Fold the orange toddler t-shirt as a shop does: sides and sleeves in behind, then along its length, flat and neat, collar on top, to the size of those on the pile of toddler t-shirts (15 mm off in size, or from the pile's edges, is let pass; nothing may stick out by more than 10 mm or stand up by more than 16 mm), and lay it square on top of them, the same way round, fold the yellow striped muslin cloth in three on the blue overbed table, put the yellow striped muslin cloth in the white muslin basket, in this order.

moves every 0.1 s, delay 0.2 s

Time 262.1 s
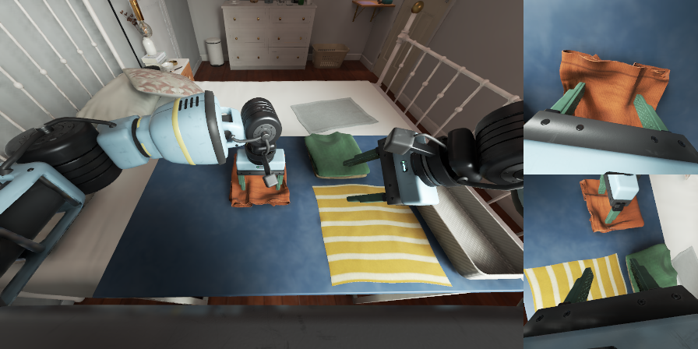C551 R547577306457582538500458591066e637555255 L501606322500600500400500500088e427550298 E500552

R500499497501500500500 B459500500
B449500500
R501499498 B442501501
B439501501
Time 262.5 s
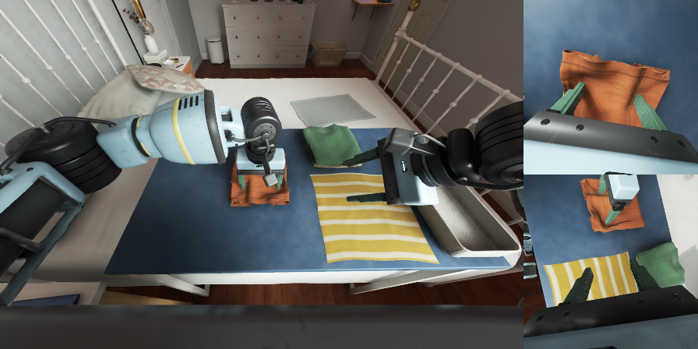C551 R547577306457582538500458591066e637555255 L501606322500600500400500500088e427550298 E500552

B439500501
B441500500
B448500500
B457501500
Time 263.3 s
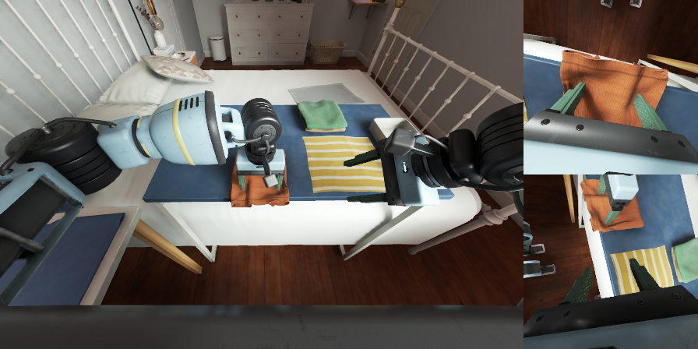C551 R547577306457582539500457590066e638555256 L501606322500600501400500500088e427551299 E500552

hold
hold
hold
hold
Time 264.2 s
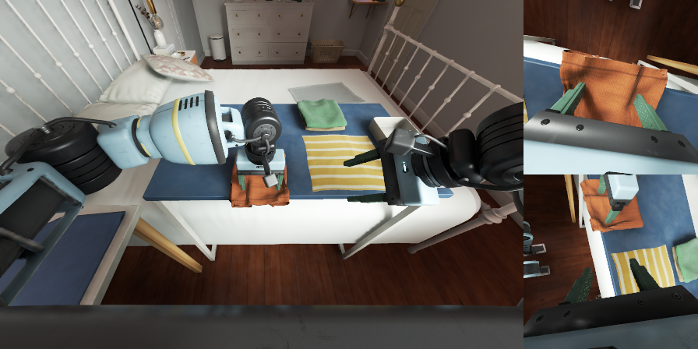C551 R547577306457582538500458591066e638555255 L501606322500600500400500500088e427550299 E500552

L500501495
L500501496
L500500497
L499498499
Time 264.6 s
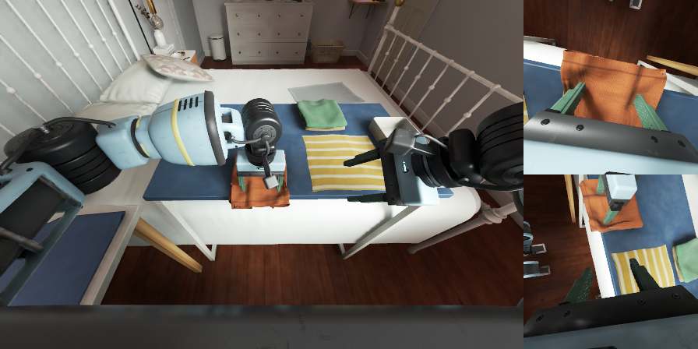C551 R547577306457582538500458591066e638555255 L501606320500600500400500500088e426550299 E500552

R498501500 L499493500
R497502500 L500489500
R496502500501500500500 L500485500500498500500
R495503500 L499484500500495500500
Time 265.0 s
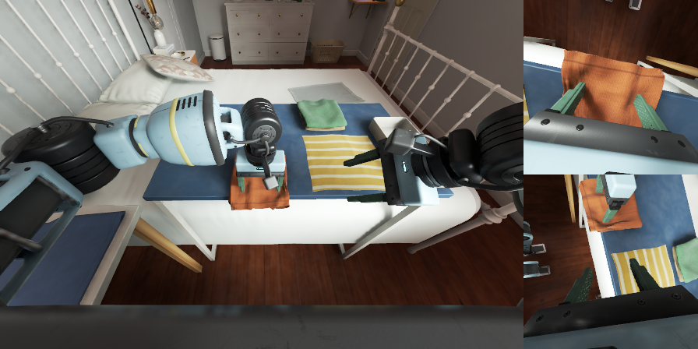C551 R546577306457582538500457590066e637555255 L500604320500600500400500500088e426549299 E500552

R494503500501500500500 L497487500500493499500
R493503500502500500500 L496492499500492498500
R493504501 L496494499500491498500
R492504501501500500500 L496493498501490498500
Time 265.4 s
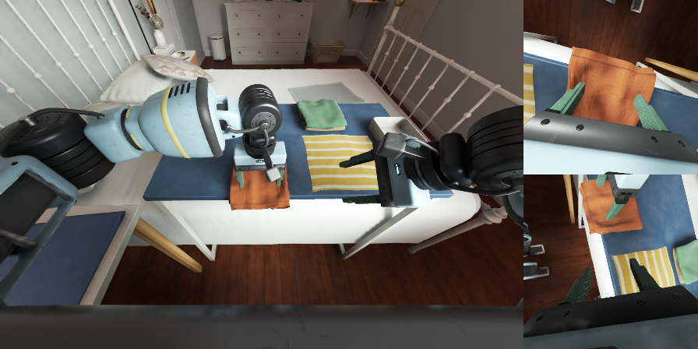C551 R544578306457581540500456590066e636557257 L500598320501600500400501492088e424547299 E500552

R492505501502500500500 L496493498501489498500
R491505500 L495494498501489498500
R491505500502501500500 L495494498500489498500
R490505501 L496493498500488497500
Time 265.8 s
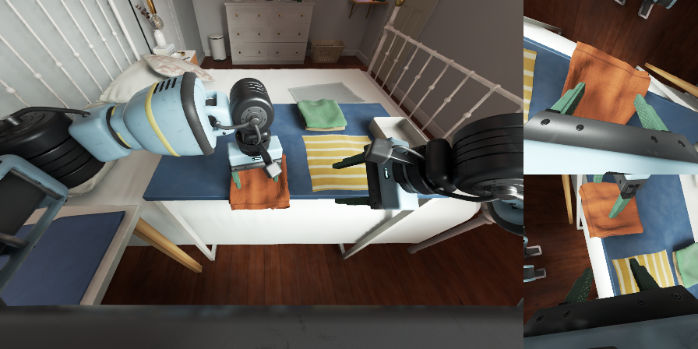C551 R541580306457580542500454589066e634559260 L498595319504600502403504477088e421546298 E500552

R490506501502500500500 L496494498501488497500
R489507501502500500500 L495495498501488498500
R489507500502500500500 L494496498501487498500
R489507500502500499500 L495496497501487497500
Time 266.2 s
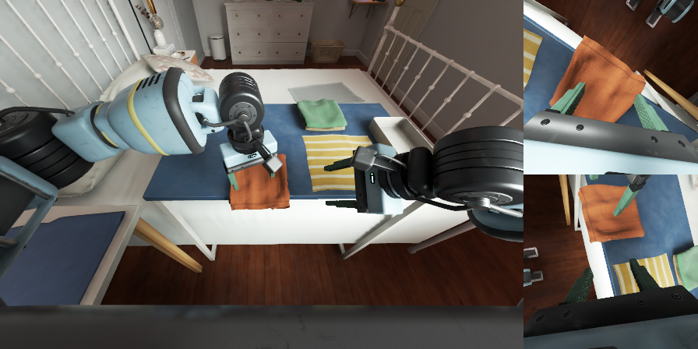C551 R536583307457579544500451587066e631562263 L496593318507600504409508460088e417546297 E500552

R489507501502500499500 L495497497501487497500
R489507501502500500500 L494498497501487497500
R489507501502500500500 L495499497501487495500
R489507501503500500500 L494500497503487493500
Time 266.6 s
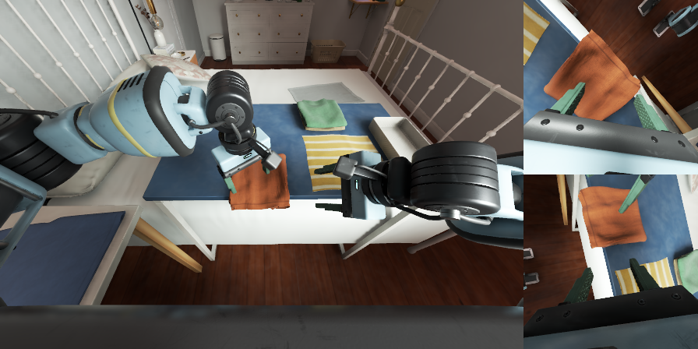C551 R531586307458578547500449586066e627566267 L494591317511599507419513443088e412546296 E500552

R488508501 L494501496504487492500
R489508500502500500500 L494501496504487491500
R489507501502500500500 L494502496504487491500
R489507501502500500500 L493502496505487491500
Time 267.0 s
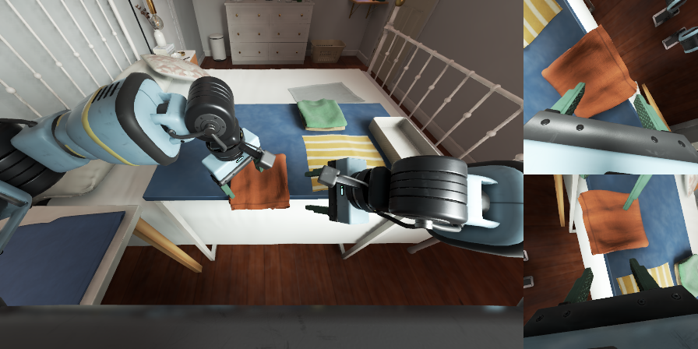C551 R526589307458576549500446584066e622570270 L491591315519597514434523429088e404549292 E500552

R490508501502500500500 L494502496505488491500
R490507501502500500500 L494503496505488491500
R491507501502500500500 L495503496504488491500
R491507501 L495502496504488491500
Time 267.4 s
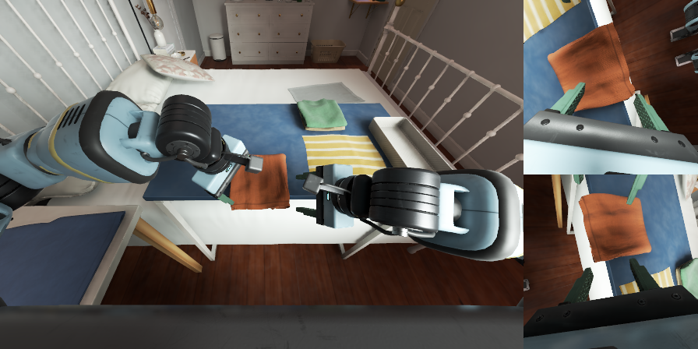C551 R522592308458575551500443582066e618574272 L488592313529592525452537420088e396553287 E500552

R491507501502501500500 L496503496505488491500
R492506501 L497503497505489492500
R493506501501500500500 L498504497504490493500
R493506501501500500500 L498504497504492493500
